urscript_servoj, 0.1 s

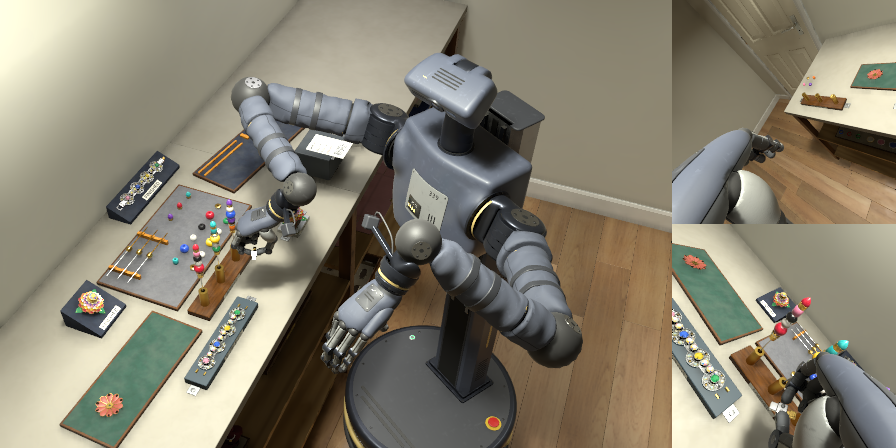R joints 107 42 -104 128 64 -100 118, 471 -183 136, 3 -2 -100, 82 -58 4, 3, tips 18 34 106, 19 58 108, 6 45 65, -10 42 58, -22 41 52. L joints 110 57 -68 98 82 -99 39, 531 300 374, 0 0 -100, -100 0 0, 96, tips 15 12 123, 21 -106 124, 4 -106 125, -13 -107 122, -28 -104 102. Torso joints 656. Base. Camera 1019 937 1420, -41 -59 -69, -83 56 1
servoj([1.8619, 0.7395, -1.8115, 2.2337, 1.1217, -1.7463, 2.0661]) # right
rq_move(247) # right
set_thumb([0.018, 0.034, 0.106]) # right
set_index([0.019, 0.058, 0.108]) # right
set_middle([0.006, 0.045, 0.065]) # right
set_ring([-0.010, 0.042, 0.058]) # right
set_little([-0.022, 0.041, 0.052]) # right
servoj([1.9193, 0.9879, -1.1810, 1.7028, 1.4265, -1.7292, 0.6723]) # left
rq_move(0) # left
set_thumb([0.015, 0.012, 0.123]) # left
set_index([0.021, -0.106, 0.124]) # left
set_middle([0.004, -0.106, 0.125]) # left
set_ring([-0.013, -0.107, 0.122]) # left
set_little([-0.028, -0.104, 0.102]) # left
set_torso([0.656])
set_base([0.000, 0.000, 0.0000])

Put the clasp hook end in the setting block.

servoj([1.7825, 0.6269, -1.8280, 2.0982, 1.1099, -1.7895, 2.2077]) # right
rq_move(255) # right
set_thumb([0.018, 0.036, 0.105]) # right
set_index([0.019, 0.055, 0.106]) # right
set_middle([0.006, 0.044, 0.065]) # right
set_ring([-0.011, 0.042, 0.058]) # right
set_base([0.000, 0.000, -0.0001])
